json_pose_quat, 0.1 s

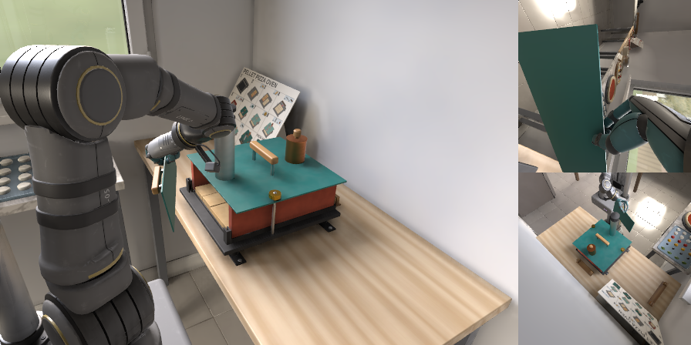R 247 365 236, 22 66 -72, -95 31 0, 0, tips 12 32 104, 17 43 105, 4 44 104. Base. Camera 69 -350 601, 45 75 -48, 87 -49 4
{"arm": {"position": [0.247, 0.365, 0.236], "rotation": [0.306, -0.545, 0.749, 0.220], "gripper": 0.000, "thumb": [0.012, 0.032, 0.104], "index": [0.017, 0.043, 0.105], "middle": [0.004, 0.044, 0.104]}, "base": [0.000, 0.000, 0.000]}

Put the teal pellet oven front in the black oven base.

{"arm": {"position": [0.266, 0.371, 0.231], "rotation": [0.298, -0.571, 0.729, 0.230], "thumb": [0.014, 0.045, 0.099], "index": [0.016, 0.033, 0.101], "middle": [0.004, 0.040, 0.101]}}
